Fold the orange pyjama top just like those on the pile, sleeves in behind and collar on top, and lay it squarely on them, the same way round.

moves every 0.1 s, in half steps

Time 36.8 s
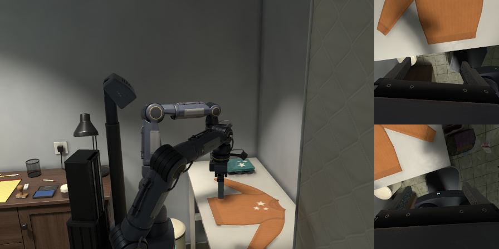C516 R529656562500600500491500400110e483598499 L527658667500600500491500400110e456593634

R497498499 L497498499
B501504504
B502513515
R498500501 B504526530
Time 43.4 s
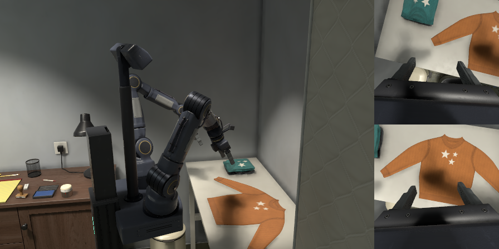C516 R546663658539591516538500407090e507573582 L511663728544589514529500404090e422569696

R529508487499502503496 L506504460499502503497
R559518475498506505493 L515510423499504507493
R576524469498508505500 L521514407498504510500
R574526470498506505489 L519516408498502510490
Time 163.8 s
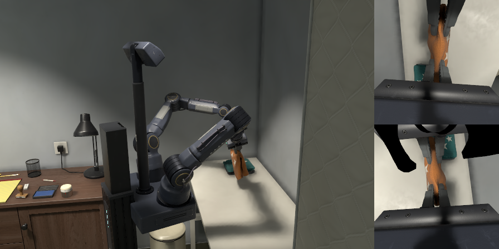C516 R565672708514582556596476512008e549594603 L563673725525596492404524488010e473607751

hold
hold
hold
hold
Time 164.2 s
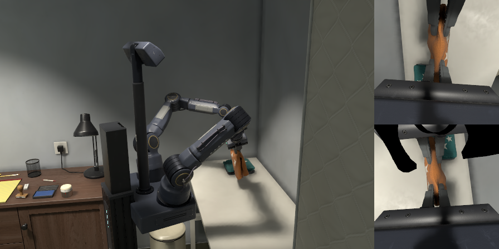C516 R565672708514582556596476512008e549594603 L563673725525596492404524488010e473607751

R497500497
R494500496 L497498497 B502499501
R490498493 L491498495 B504498502
R490498492 L488498492 B506497503
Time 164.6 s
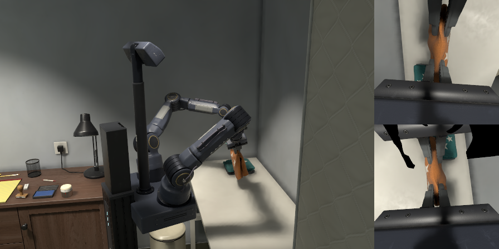C516 R564672708514582556596476512008e550593604 L563673725525596492404524488010e473607751

R484498490500502500500 L485498491500502500500 B508496504
R479498488 L482496489e491500504 B511495505
R479498488500502500500 L479498488500502500500 B513495506
R476500487501502502500 L479500488500502500500 B514494506
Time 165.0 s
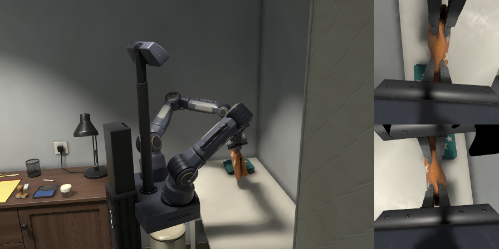C516 R564672708514581556596475512008e552590605 L562673724525596492404524488010e474606753

R474498486501504502500 L476498487500502500500 B514494507
R475498483 L475496485501502502500 B513494507
R474498486500502500500 L474496486501504502500 B513494507
R476498487500502500500 L479498488 B513494506
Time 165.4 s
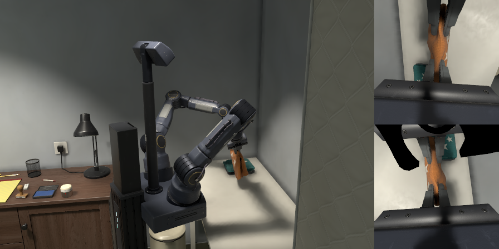C516 R564672708513581557596476512008e555587606 L562673724525597492404524488010e474604753

R479500488 L482500489500502500500 B512494505
R482500489500502500500 L484498490 B510495504
R484498490 L485498491 B508496504
R488498492 L489498494 B506498503
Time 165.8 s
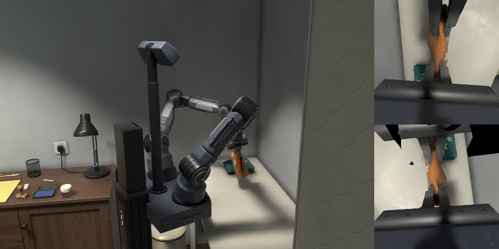C516 R564672708513581557596476512008e558584607 L563673724525597492404524488010e475602754

L492498497500502500500
hold
L497498499
hold
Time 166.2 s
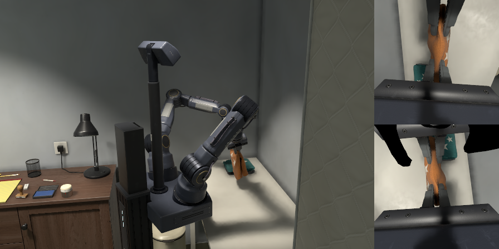C516 R564672708513581557596476512008e558584608 L562673724525597492404524488010e475602754

R499498498
hold
hold
hold
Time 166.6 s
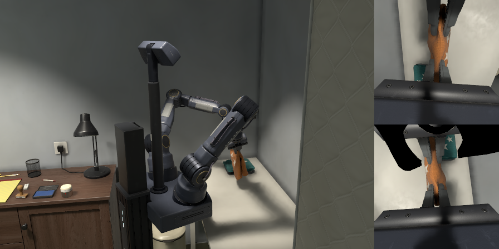C516 R564672708513581557596476512008e558584608 L562673724525597492404524488010e475602754

hold
hold
hold
hold
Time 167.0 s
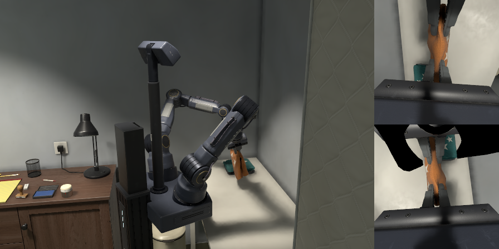C516 R564672708513581557596476512008e558584608 L562673724525597492404524488010e475602754

hold
hold
hold
hold
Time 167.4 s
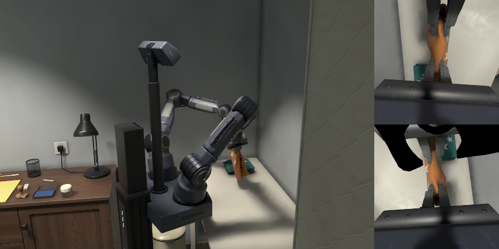C516 R564672708513581557596476512008e558584608 L562673724525597492404524488010e475602754

hold
hold
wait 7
R485500525 L485498525
R471500551 L471500551
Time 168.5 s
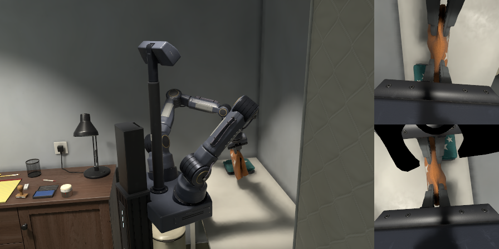C516 R564672710513581557596476512008e558584610 L562673726525597492404524489010e474602754

R463500568 L464500565
R468500563 L467500562
R470500560 L469500561
R471500557 L472502559e464512512
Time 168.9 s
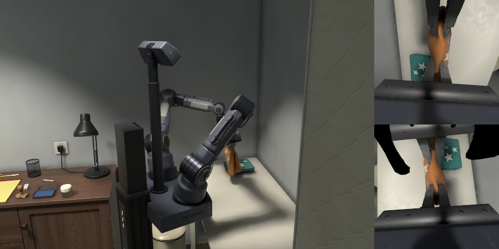C516 R557673724513581557596476512008e557586623 L555674740525597492404524488010e464602757

R473502556 L473502556e468514512
R474502558 L476504557502498499500e472514511
R475502560 L477504559
R477502559 L478504558
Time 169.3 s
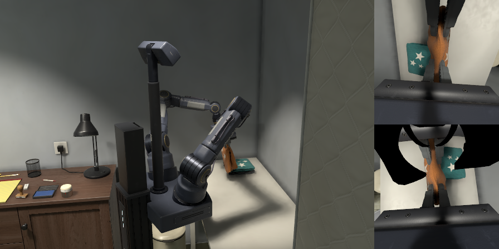C516 R553674735513581557596476512008e555590634 L551675751525596493404524488010e458605759

R479504560 L479504560
R479506560 L479506560
R480508558 L479508560
R480508553 L481508555
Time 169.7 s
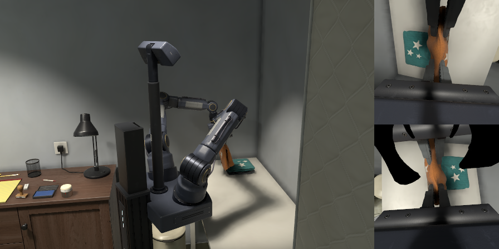C516 R548675748513581557596476512008e552596645 L547676764525596493404524488010e454608760

R485508544e492534541 L485508544
R490508535e494532536 L490508535
R495512527e496526528 L495512527
R498514521e496522524 L498514521
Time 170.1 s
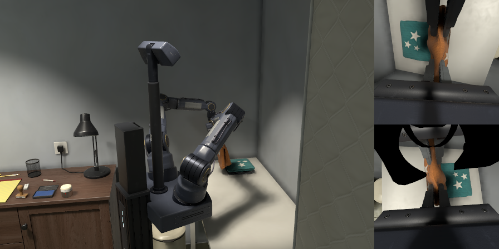C516 R546678759513581557596476512008e550602653 L544679774525596493404524488010e453611762

R502516514e499520518 L502516514
R506514508e502518514 L504514509
R505508502e502512508 L503508503
Re502508504
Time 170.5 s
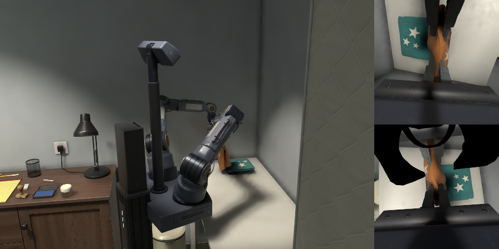C516 R547681761513581557596476512008e550605655 L545682777525596493404524488010e454613763

hold
hold
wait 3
L500496496
hold
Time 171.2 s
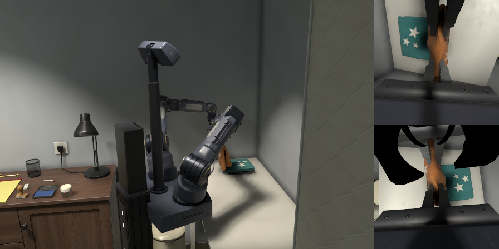C516 R547681761513581557596476512008e550605655 L545682777525596493404524488010e454613763

hold
hold
hold
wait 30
R505504497 L505504497
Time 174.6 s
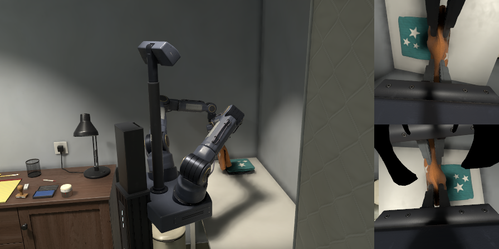C516 R547681761513581557596476512008e550605655 L545682777525596493404524488010e454613763

R513510499 L513510499
R520512500 L520512500
R523510503 L525510502
R528506503 L529506502
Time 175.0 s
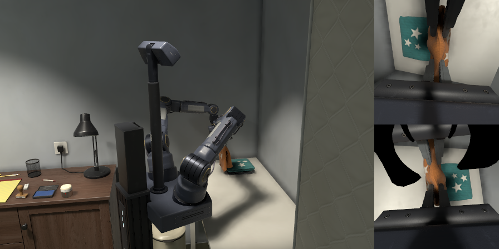C516 R551683762513581557596476512008e552607656 L549684777525597493404524488010e458615764

R534504502 L534504502
R538504502 L537504503
R538504502 L538502502e540526506
R537506503 L538504502e539526504
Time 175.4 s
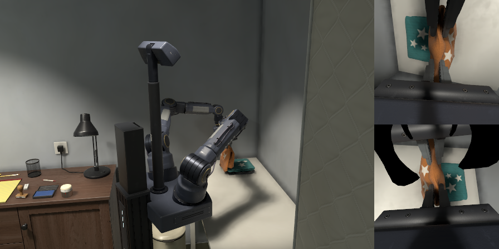C516 R559685763513581557596476512008e556611655 L556686778525597493404524488010e466619765

R534508502 L534508502
R531510501 L532510503
R531510501 L531510501
R529512502 L529512502
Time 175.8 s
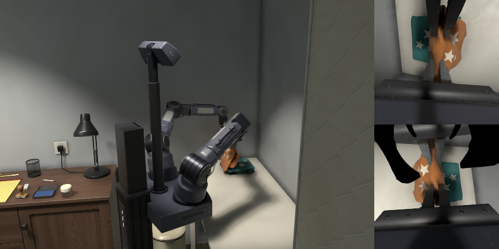C516 R566687764513581557596476512008e558615655 L564688779525597493404524488010e473623764

R529514502 L528514503
R528516503500502500500 L529514502
R527516501 L527516501500500500500
R527518501 L527518501
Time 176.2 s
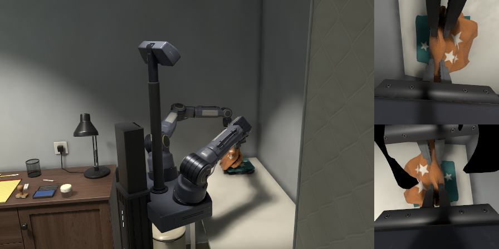C516 R571690765514581556596476512008e560620656 L569691780525597493404524488010e480626764

R527520501 L527520501
R526520499 L527520501
R524522500 L524520500
R522520501 L522520501
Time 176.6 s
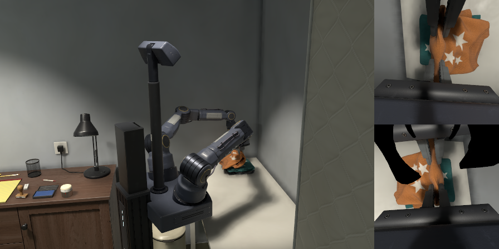C516 R578696765514581556596476512008e562625657 L576697781525597492404524488010e486631762

R521524502 L522522501501500497500
R522522501501500497500 L522524499
R520524500 L520522500
R517522499 L518522501
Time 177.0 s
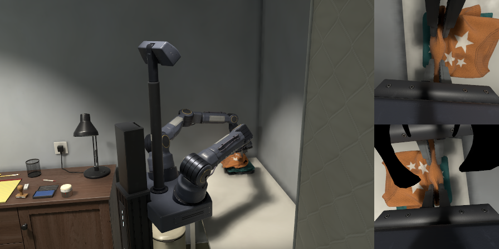C516 R582701766515581557596475512008e562630658 L580702781526596493404525488010e491635761

R517522499 L516520501501500497500
R515520500501500497500 L515520500
R513518499 L513516499
R513516499 L513516499
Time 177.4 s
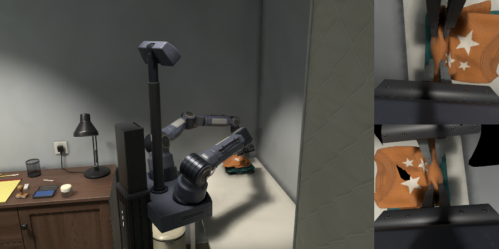C516 R585705766515581557596474512008e562635659 L583706782527596493404526488010e495639759

R513514499 L511514499501500497500
R508516498499500498500 L511514499
R508512498501500497500 L508514498
R504508498
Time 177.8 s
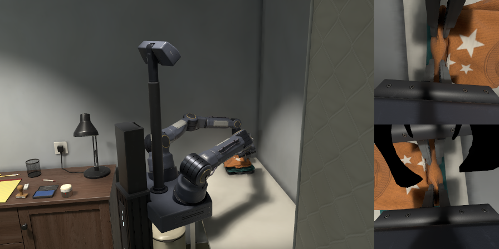C516 R588709767516581557595473512008e562638660 L586710782528596493404527488010e497641758

hold
hold
hold
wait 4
R505498497 L505498497
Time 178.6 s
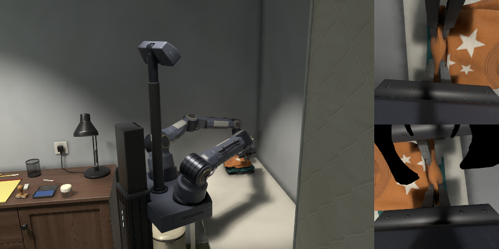C516 R588709767516580557595472512008e562638660 L586710782528596493404527488010e497642758

R510496498 L511496499
R513496499 L513494500
R513496500 L512494501
R512494501 L512494501
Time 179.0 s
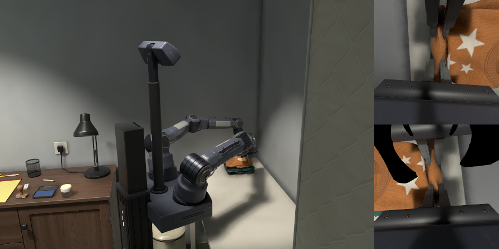C516 R591709767516581557595473512008e562640660 L589710783528596493404527488010e501643756

R511494499499500498510 L512494501501500497510
R511494499501500497506 L511494499501500497505
R511494499500500496521 L511492499500500496520
R511494499500500496500 L511492499500500496500
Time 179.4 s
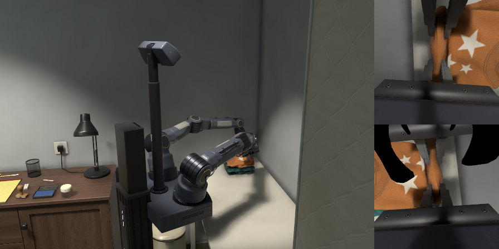C516 R593708768517580557595471512015e561641661 L591709783529595493405529488015e503643755

R509494500502500495525 L511492499502500495525
R511492499501500493500 L513492499501498493500
R514490498502500490512 L513492500502498490522
R513490499502500490500 L513494500502500490500
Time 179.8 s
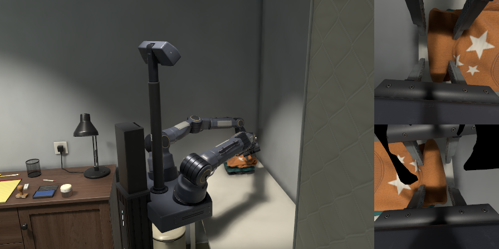C516 R596707768522579558593465512050e561641661 L595708784535593494407534488050e503644755

R514494498502500490500 L513494499502500490500
R513496500502500490500 L514496498502500490500
R515498500502500490500 L513496499502500490500
R513498499500500491500 L513498499502500490500
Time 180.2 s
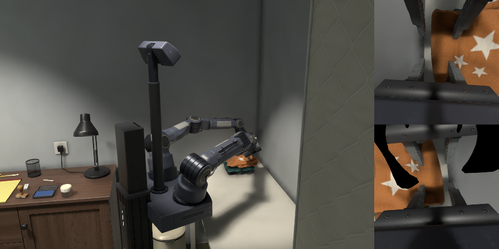C516 R599706769527577558591460511050e560641662 L597707784540591495409540489050e502644755

R514498498500500491500 L513498499500500491500
R513500499502500490500 L514500498500500491500
R513502499502500490500 L513500499502500490500
R507500497 L506500499501500493500
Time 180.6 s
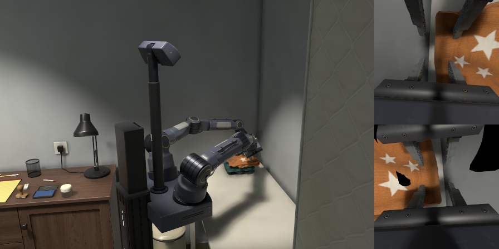C516 R602707769532574559588454511050e560641662 L600708784547588495412546489050e501645756

hold
hold
hold
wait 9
R498482496 L498484496e502502499
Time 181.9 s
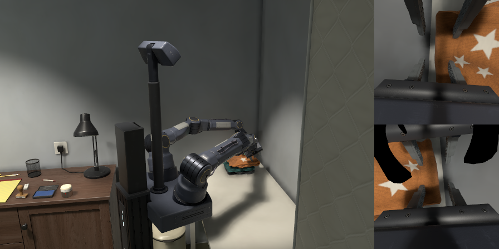C516 R603707769532574559588453511050e560641662 L601708785548588495412547489050e501646756

R498468496e505490496 L498470496e501496497
R496460495e507486490 L497462497
R495468494e503486497 L494466496
R496468495e500484496 L494466496
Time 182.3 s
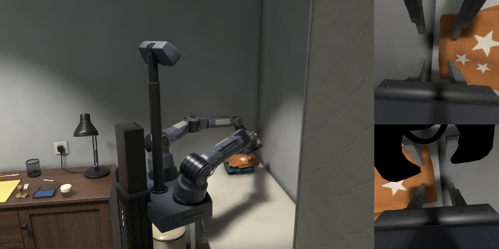C516 R602699769532574559588453511050e561637661 L600701785548588495412547489050e500643757

R491472495500500500503 L492468497501500502503
R489478490495502504500 L489470496501500506500
R485482487490502511506 L485472496501500513507
R482484484487504515500 L480472496503498516500
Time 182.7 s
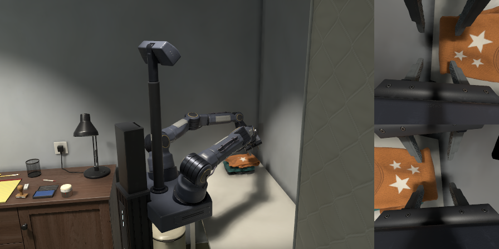C516 R600695767529578555590458512056e560634661 L598695785542591496410542489057e500639756

R478486481487504515504 L476472496503498516503
R472484478486504513500 L470474492503498516500
R470486472486504513503 L464476494503498516503
R464488470487504515500 L462476493503498516500
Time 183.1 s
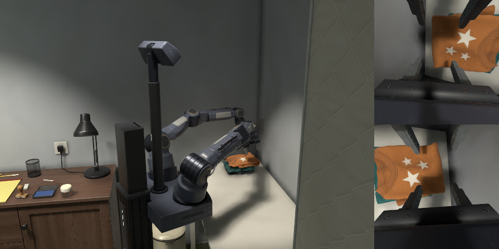C516 R594693763522586546594469513063e559632661 L591690784532595499406531488063e500633755

R463490467487504515503 L459476492501500517504
R460492466486504513500 L456478491501500517500
R457492465486504513504 L452478491503498516503
R454494462487502515500 L449480490503498516500
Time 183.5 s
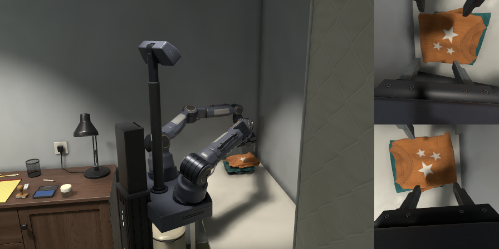C516 R585692756514592537597480512070e560626659 L582686783520598501403520488070e497627756

R456496461487502515500 L451480490503498516500
R472498473 L470488492501500511500
R489498490497502503500
R498498496
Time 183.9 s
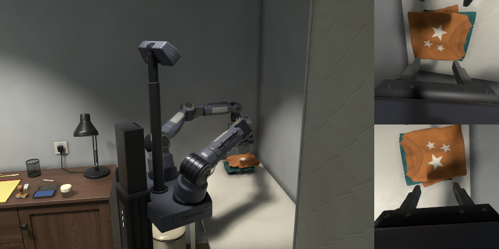C516 R581691753510594533598486512070e561623657 L577684782514599501402514488070e494624756

hold
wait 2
L498496496
R501498497
hold
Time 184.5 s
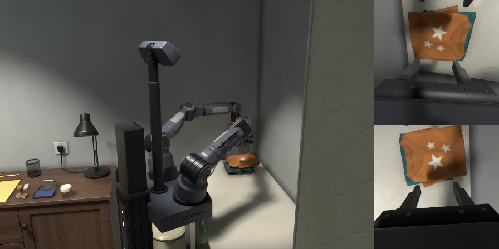C516 R581691753510594532598486512070e560623657 L577684782514599501402514488070e494624756

L500498496
hold
hold
R498498496501512502497 L498500501496486502497
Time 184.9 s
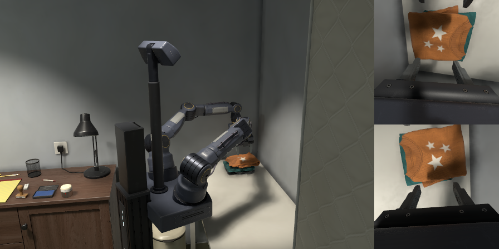C516 R581691753510594532598486512070e560623657 L577684782514599501402514488070e494624756

R498498496502526504500 L497504503492474502496
R500500496501532506500 L497506503490468502500
R499500494501534506500e495504504 L498506505490468502500
R499502494503534505500 L497506503490468502500
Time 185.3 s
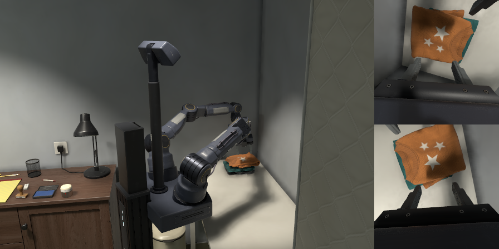C516 R581692752513594531599490491067e559622658 L577685783512599497406511467066e497626755

R499502494503532505496 L497508503489468501495
R498502496503532505500 L497506503489468501500
R498504496502532504500 L498508505488468503500
R498504496500532504500 L497510503488468503500
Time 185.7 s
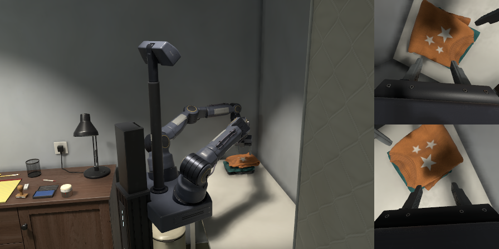C516 R581693752516594529594493468063e558622659 L577687785512599492417506445061e499629755

R500506496501532506497 L499510503490468502496
R498504496503532505500 L497510503490468502500
R499504494503534505500 L499510503489468501500
R499506494503532505500 L497510503489468501500
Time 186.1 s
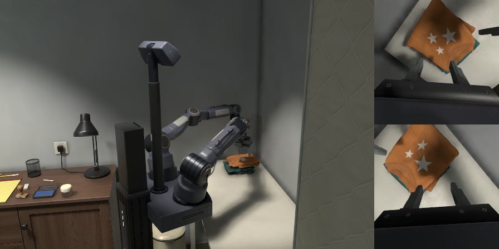C516 R581694752519595525584497446060e556622661 L577690786513598487431499427057e501632754

R500506496503532505496 L497510503489468501496
R499506498503530503500 L499510503491470500500e503522503
R499506498504530505500 L499510503493470499500
R499508498506528504500 L497512503495470498500
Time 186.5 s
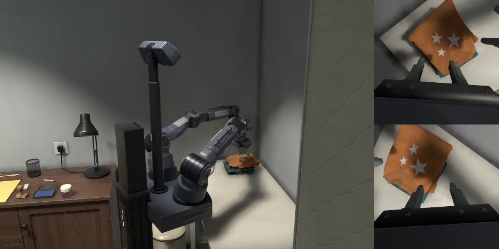C516 R581696752521595523570502429056e554622663 L577692788516597483450494414053e501635755

R501508497506528504500 L497514503495472498496
R499508498506528504500 L499514503494472496500
R500510500506528504496 L500516504496472495500
R498512501507528501500 L497516503497472497500
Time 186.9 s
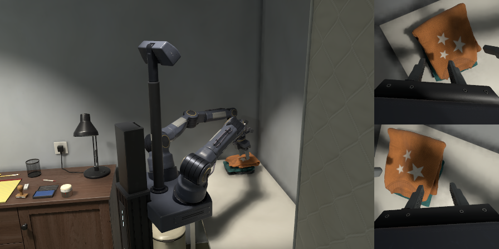C516 R581698752523595522554507416056e552623664 L577696789522596483469491405049e497636758

R498512501507528501495 L497516503495470498497
R498514501506528504500e496520511 L497516503494470496500
R499514503506528504500 L500518504494472496500
R499516503506530504500 L498518505494472496500
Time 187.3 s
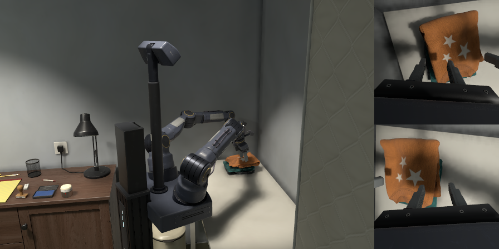C516 R581701753526594521535512407051e551625666 L576700791527595485489487401046e493637760

R499514503506528504497 L499518503495472498496
R499516503506528504500 L497520503495470498500
R499514503505526502500 L499518503496472495500
R498508501504518500500 L496512502497482497500
